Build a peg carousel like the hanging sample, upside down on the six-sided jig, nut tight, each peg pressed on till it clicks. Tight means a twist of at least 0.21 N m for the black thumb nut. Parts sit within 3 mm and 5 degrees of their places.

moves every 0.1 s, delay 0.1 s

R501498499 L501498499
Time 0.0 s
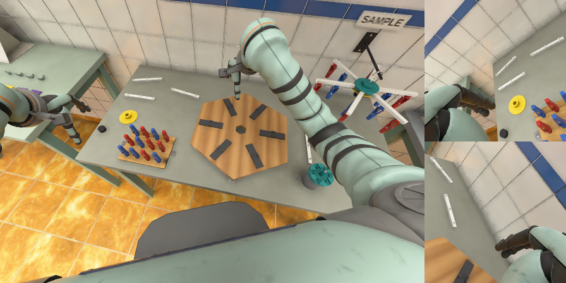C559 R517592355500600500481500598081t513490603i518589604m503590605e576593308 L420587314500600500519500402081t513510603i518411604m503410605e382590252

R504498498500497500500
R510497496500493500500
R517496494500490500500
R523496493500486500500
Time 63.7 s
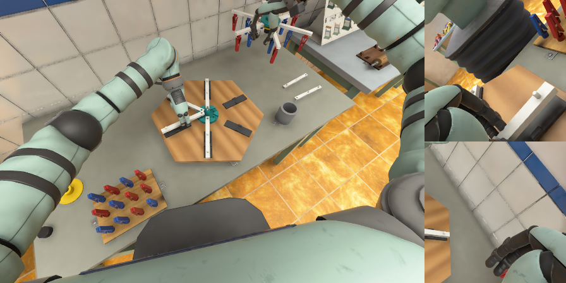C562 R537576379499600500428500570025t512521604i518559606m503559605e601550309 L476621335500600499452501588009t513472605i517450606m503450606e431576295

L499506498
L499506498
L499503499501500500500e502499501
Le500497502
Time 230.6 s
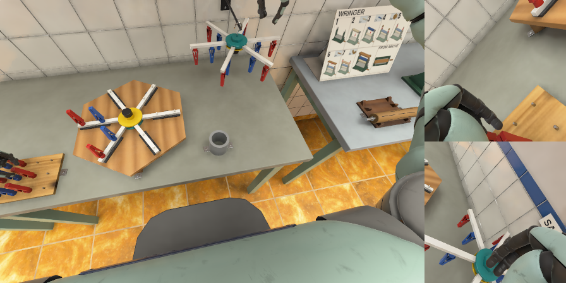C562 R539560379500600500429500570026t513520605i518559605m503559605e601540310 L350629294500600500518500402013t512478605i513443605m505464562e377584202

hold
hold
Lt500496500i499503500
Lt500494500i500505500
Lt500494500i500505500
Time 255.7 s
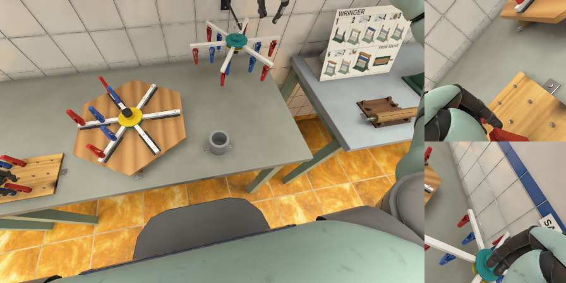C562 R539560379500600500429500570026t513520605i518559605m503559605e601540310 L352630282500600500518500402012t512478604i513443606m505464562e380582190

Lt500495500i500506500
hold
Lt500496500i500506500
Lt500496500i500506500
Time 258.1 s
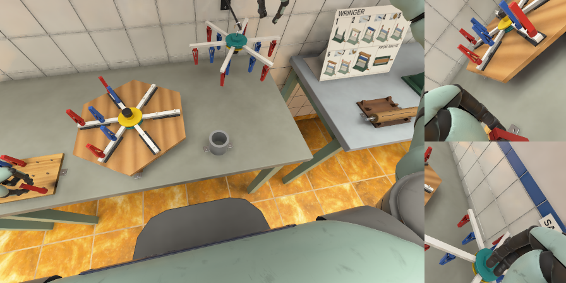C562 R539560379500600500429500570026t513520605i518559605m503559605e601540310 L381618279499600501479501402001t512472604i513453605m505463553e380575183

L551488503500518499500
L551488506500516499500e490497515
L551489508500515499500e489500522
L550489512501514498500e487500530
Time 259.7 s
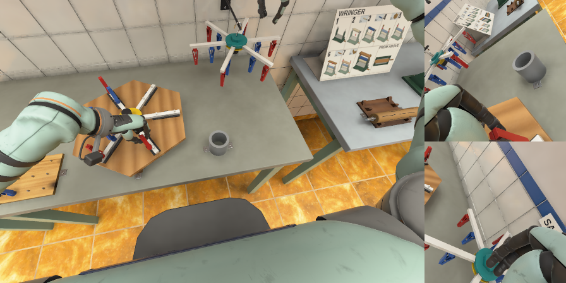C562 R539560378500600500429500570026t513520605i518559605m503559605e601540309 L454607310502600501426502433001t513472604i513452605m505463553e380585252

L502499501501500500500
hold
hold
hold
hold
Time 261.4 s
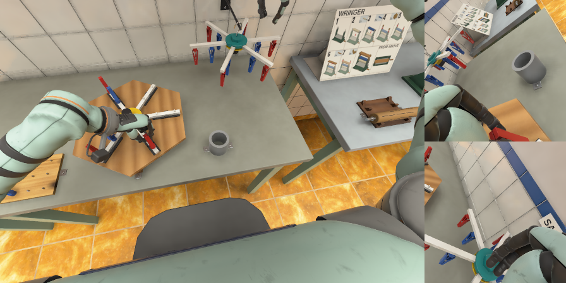C562 R539560378500600500429500570026t513520605i518559605m503559605e601540309 L455608311501600501426501433001t513472604i513452605m505463553e381586253

L500508499
L499509499
hold
L499505500
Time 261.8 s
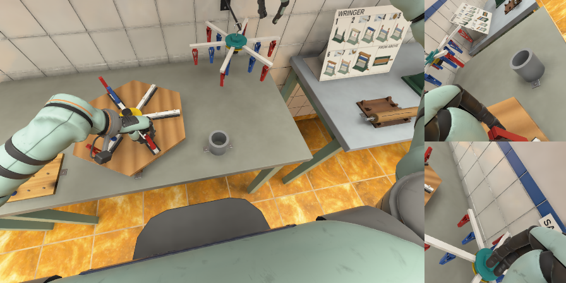C562 R539560379500600500429500570026t513520605i518559605m503559605e600540310 L455611312501600501426502433001t513471604i513452605m505463553e382588252

hold
hold
L500500499t502489496i502510496
L499497499t501496499i501504499
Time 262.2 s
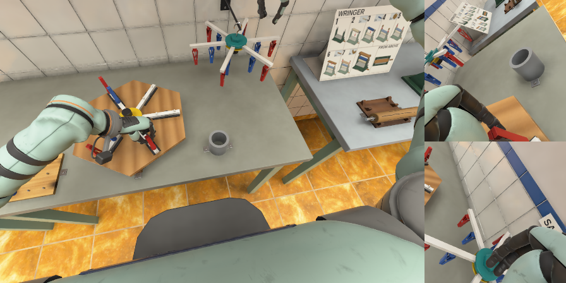C562 R539560379500600500429500570026t513520605i518559605m503559605e600540310 L455611312501600501426502433001t513471604i513452605m505463553e382588252

Lt500501500i500499500
L500498499t500501500
Lt500502500i500499500
Lt500502500i500498500
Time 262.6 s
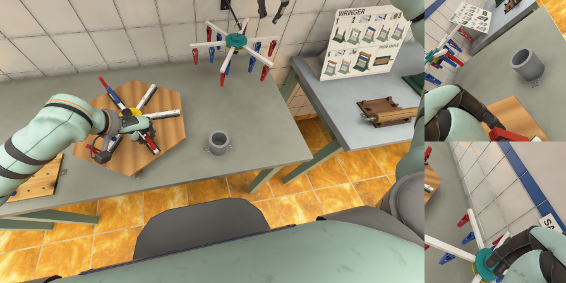C562 R539560378500600500429500570026t513520605i518559605m503559605e601540309 L455610311501600501426501433004t513473604i513450606m505463553e382587252

Lt500503500i499497500
hold
Lt500501500i499497500m500501504
hold
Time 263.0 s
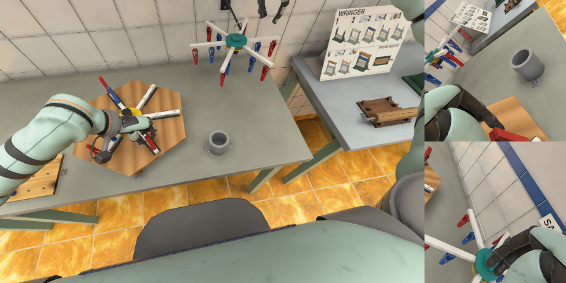C562 R539560378500600500429500570026t513520605i518559605m503559605e601540309 L455610311501600501426501433008t513476604i513447606m505463554e382587252

Lm500502504
L500497499t500501500i500498499m500500505
L499488498t500502500i500497499
L495478497500499500500i500497500
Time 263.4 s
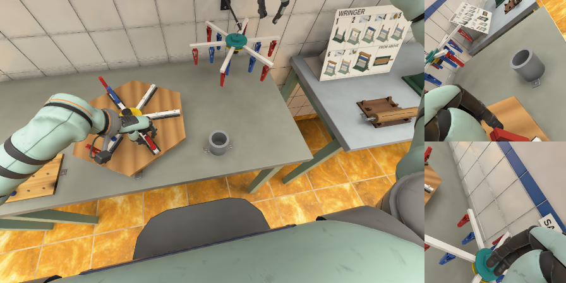C562 R539560378500600500429500570026t513520605i518559605m503559605e601540309 L455608311501600501426502433010t513477604i513445605m506464560e381586253

L481474494500497500500t500502500m500500502e486482493
L467474490500496499500m500500502e479478478
L457480487500495500500e477476465
L452487485499494500500e479477457
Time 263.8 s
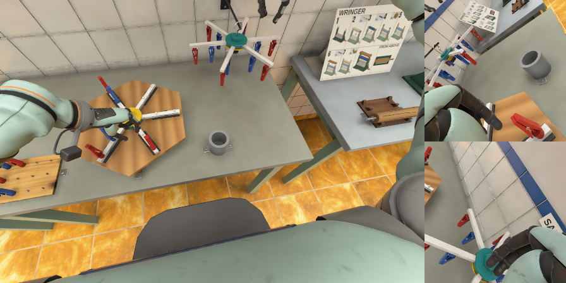C562 R539560378500600500429500570026t513520605i518559605m503559605e601540309 L442598308501600501430502429012t513478604i513442606m506464562e373576243

L450492484499493500500e483479453
L449496485500493500500e489483452
L450499486500492501500e494485454
L450501485499491501500e498488457
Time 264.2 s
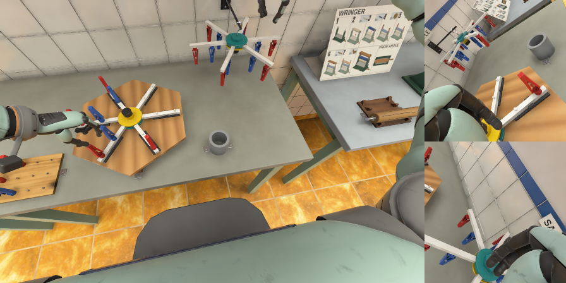C562 R539560378500600500429500570026t513520605i518559605m503559605e601540310 L420596302502600502438502421013t513478604i513442606m506464563e367568222

L449502485499490501500e501495460
L450504485499490501500e504501465
L450506485499489501500e506504469
L450507485500488501500e508506472
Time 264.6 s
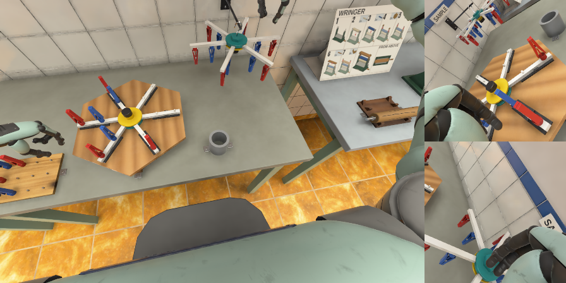C562 R539560378500600500429500570026t513520605i518559605m503559605e601540310 L397598295502600501451502413013t513478604i513442606m506464563e369568206

L450508485500487501500e508507476
L450509484499486501500e508508481
L451511485499486501500e508509485
L451512485499485501500e507508488
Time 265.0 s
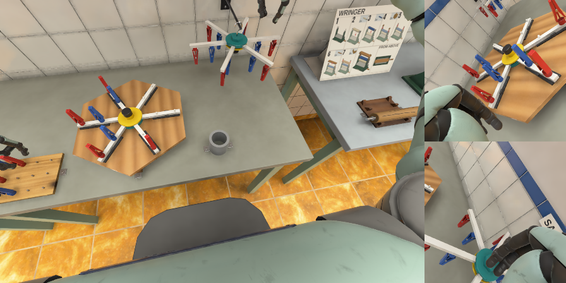C562 R539560379500600500429500570026t513520605i518559605m503559605e601540310 L375602290502600501469502405013t513478604i513442606m506464563e373572196

L451514485499484502500
L452517485499483502500
L454519485499483501500
L456522486499483501500
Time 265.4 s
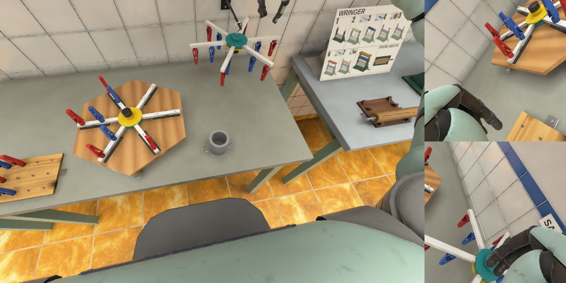C562 R539560378500600500429500570026t513520605i518559605m503559605e601540310 L354609284501600500493501400013t513478604i513442606m506464563e376575193

L463525488500483501500
L472526490500485501500
L483522493499488501500
L493516497499492501500e506512502
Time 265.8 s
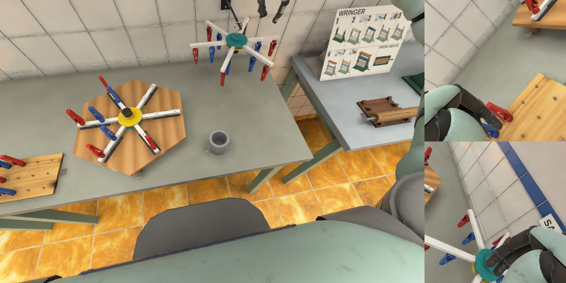C562 R539560379500600500429500570026t513520605i518559605m503559605e601540310 L341620280501600500515500401013t513478604i513442606m506464563e378580193

L499508498
L500501498500499501500
hold
hold
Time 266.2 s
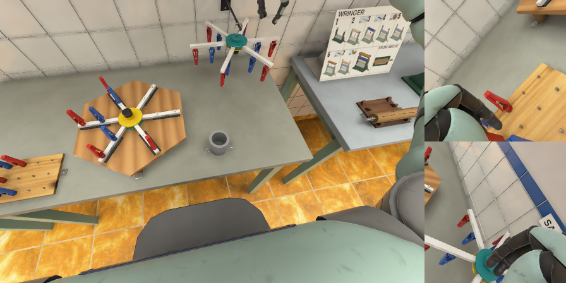C562 R539560379500600500429500570026t513520605i518559605m503559605e601540310 L340623280500600500518500402013t513478604i513442606m506464563e379583193

L501507500
L502515499
L501515499
L501512499
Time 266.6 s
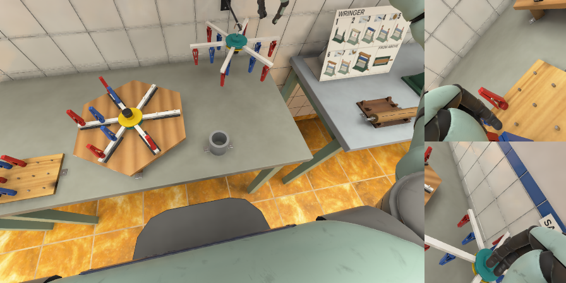C562 R539560379500600500429500570026t513520605i518559605m503559605e601540310 L341628280500600500518500402013t513478604i513442606m506464563e380586194

L501506499
hold
hold
Lt500497500i500504500
Lt500495500i500506500
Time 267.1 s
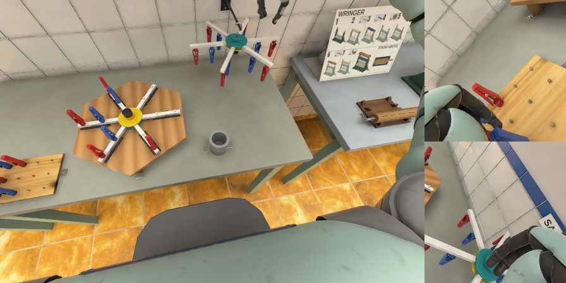C562 R539560379500600500429500570026t513520605i518559605m503559605e601540310 L341630280500600500518500402013t513478604i513443606m506464563e381587194

Li501506500
Lt500496500i501506500
Lt500496500i501506500
Lt500496500i501506500
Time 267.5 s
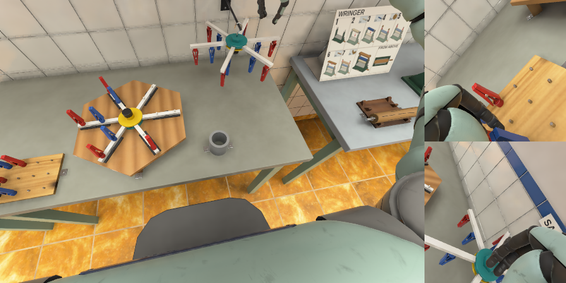C562 R539560379500600500429500570026t513520605i518559605m503559605e601540310 L341630280500600500518500402004t513473604i513450606m506464563e381587194

Lt500499500i500503499
Lt500494498i501507497m500500499
Lt501489496i502512495m500500497
Lt501485495i502514495
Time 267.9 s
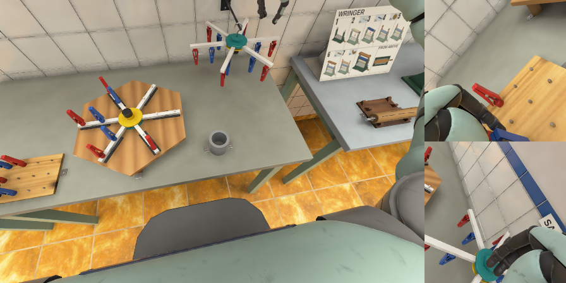C562 R539560379500600500429500570026t513520605i518559605m503559605e601540310 L341630280500600500518500402002t513473605i514452605m506464562e381587194

Li502513495m500500497
Li502514494m500500497
Lt502486495
Lm500500497
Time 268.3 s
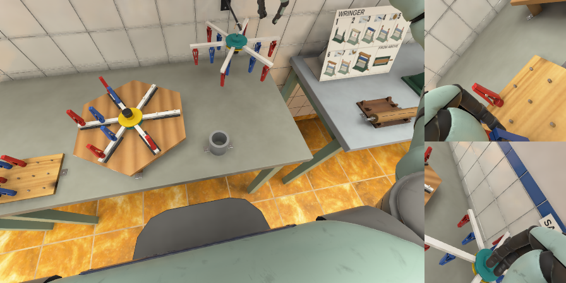C562 R539560379500600500429500570026t513520605i518559605m503559605e601540310 L341630280500600500518500402001t512472604i513453605m506464558e381587194

hold
L501497499
L504489500500501500500m500500498
L509479503500503500500
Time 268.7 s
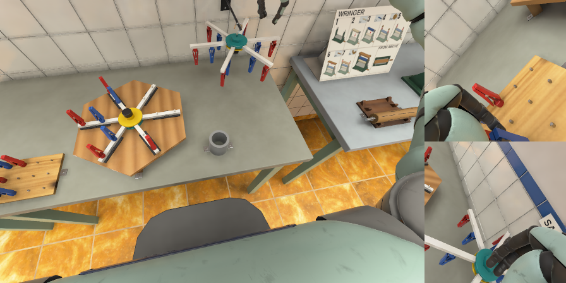C562 R539560379500600500429500570026t513520605i518559605m503559605e601540310 L341629280500600500518500402001t513472604i513453605m506464556e380586194

L521472508501507500500
L533468513501510500500m500499498
L539468516500511500500
L542469517500512500500e491488507
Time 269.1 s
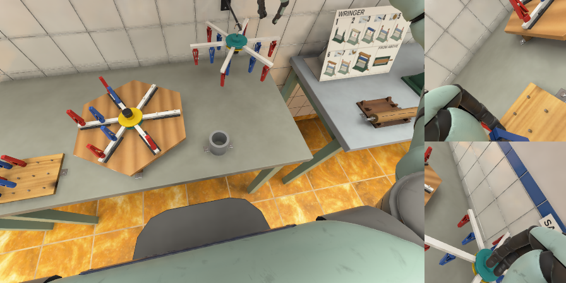C562 R539560379500600500429500570026t513520605i518559605m503559605e601540310 L354616285499600500505500400001t513472604i513453605m506463553e377579193

L544470518501512499500
L544472518501512499500
L544473518500512499500
L545473518500512499500
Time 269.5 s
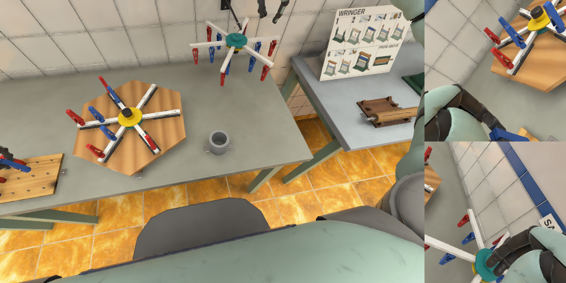C562 R539560379500600500429500570026t513520605i518559605m503559605e601540310 L373604293499600501487500401002t513472604i513453605m506462553e372572198

L546474518501512499500
L546475518501512499500e490486528
L546477519501512499500
L547478519501512499500
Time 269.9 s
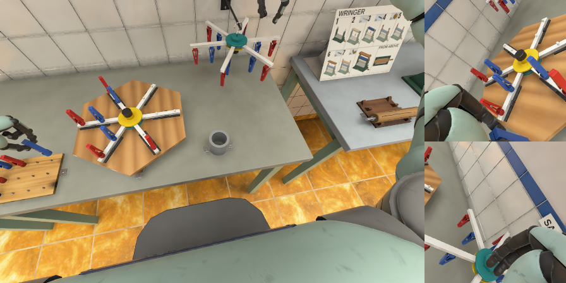C562 R539560379500600500429500570026t513520605i518559605m503559605e601540310 L393594302500600501469501405002t513472604i513453605m506462553e368564210

L548480519501512499500
L549482520501512499500e497493544
L549485520501512499500e501504548
L549489520501512499500e505511550
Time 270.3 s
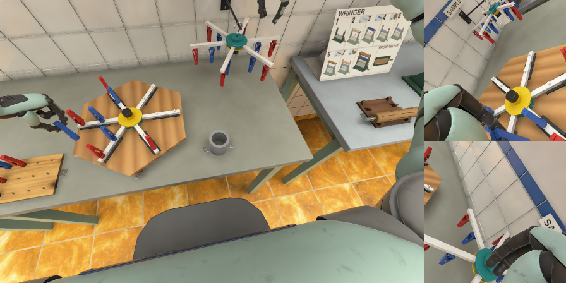C562 R539560378500600500429500570026t513520605i518559605m503559605e601540310 L414587311500600501453501412002t513472604i513453605m506462553e366560229

L549495520501512499500e511515553
L550502520501512499500e516519552
L546514519501512499500e520527545
L540525516501512499500e522532534
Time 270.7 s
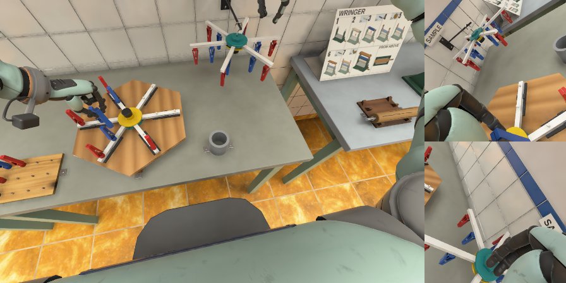C562 R539560378500600500429500570026t513520605i518559605m503559605e601540309 L435589319501600501437501422002t513472604i513453605m506462553e372568250

L529533511501511499500e520533519
L518535506501510499500e517531506
L509529502501507499500
L503519499501504500500
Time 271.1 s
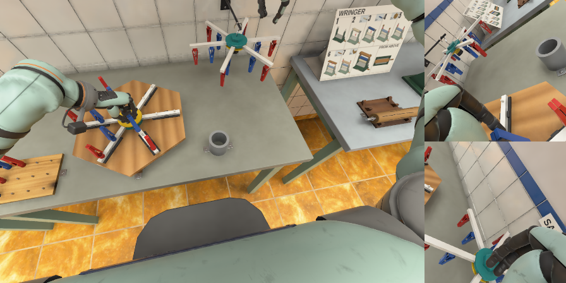C562 R539560378500600500429500570026t513520605i518559605m503559605e601540309 L444604323502600501427502432002t513472604i513453605m506462553e379581255

L500509499501502500500i502513495
hold
hold
hold
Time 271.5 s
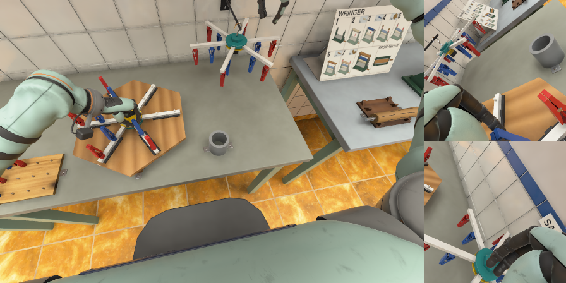C562 R539560378500600500429500570026t513520605i518559605m503559605e601540309 L444607323502600502426503433002t513472604i513453605m506462553e380582254

L501500499500499500500
L501501499501498499500
L501501499
L500502500
L500504500
